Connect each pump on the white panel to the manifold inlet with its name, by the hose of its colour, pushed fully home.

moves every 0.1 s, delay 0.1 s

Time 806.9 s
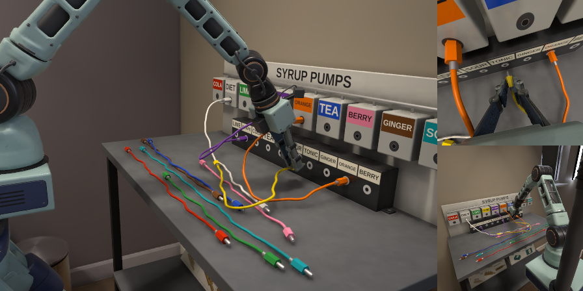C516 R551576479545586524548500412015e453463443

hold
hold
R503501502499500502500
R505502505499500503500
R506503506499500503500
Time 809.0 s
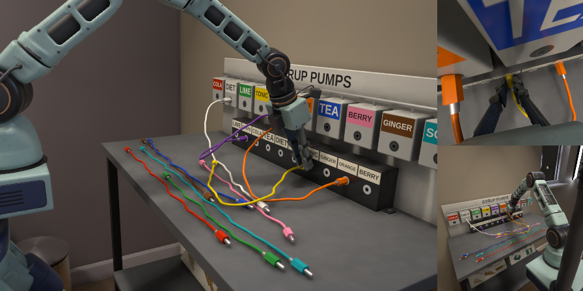C516 R559577484537590521548501412015e460472450

R505500503
R503500502
R503500502
R503500502
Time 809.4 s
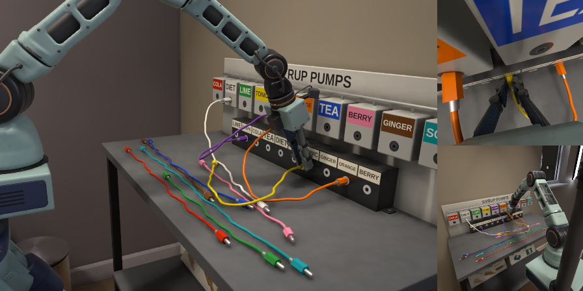C516 R559577484540589522548500412015e459470450

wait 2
R501500501500500499511
R499499499
R494493497501500499500
R490484494
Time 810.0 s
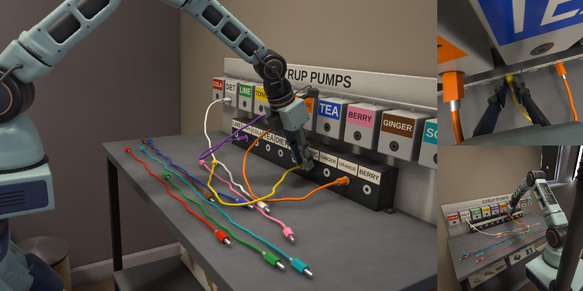C516 R559577484540589521548500412026e459470449

R485474491
R480466490500499500500
R478459490500495500500
R477454492500490500500
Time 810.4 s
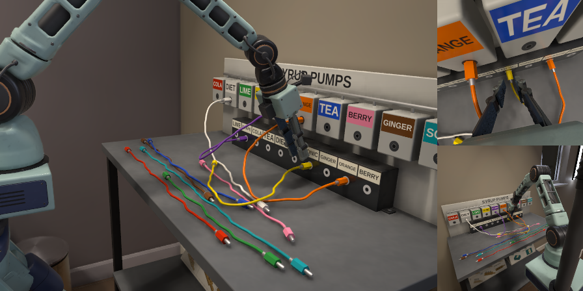C516 R552567481541588523548500412027e451461446

R477453498500485500500
R475455507500483500500
R469468518500483501500
R462481528500483501500
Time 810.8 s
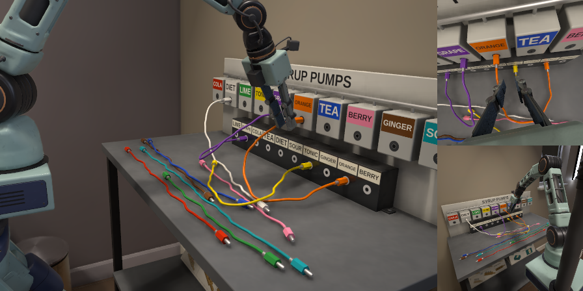C516 R542547480537588530564499423027e438452438

R459494532501482500500
R458503533501482500500
R457508533501482500500
R457511534501482500500
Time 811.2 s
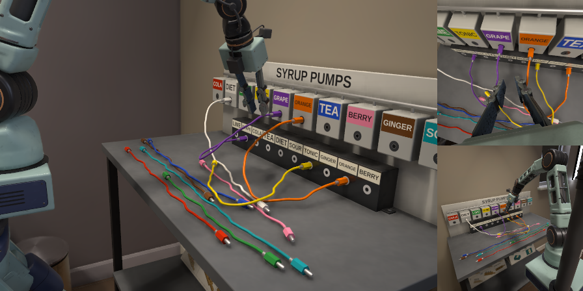C516 R525543493528588539582499443027e430448438

R459514532501483500500
R462519530501483501500
R468530525501483501500
R477541518501483500500
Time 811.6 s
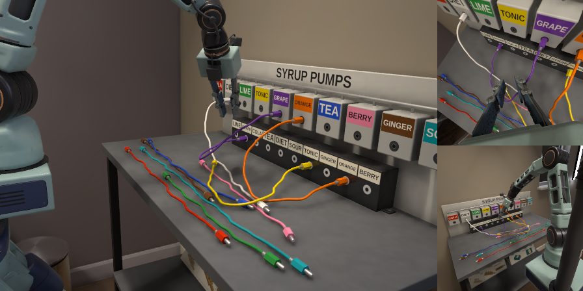C516 R507549508517587546594499466027e428447438

R488544510501485500500
R495540504500487501500
R499530501500491501500
R501519500500496500500
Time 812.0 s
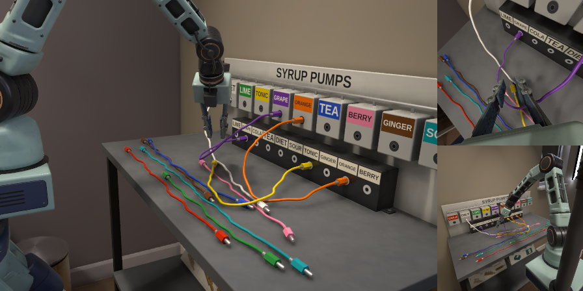C516 R500567513506587549599500488027e440453437

R500510499
R500505499
R500501500500500500500
R500500500
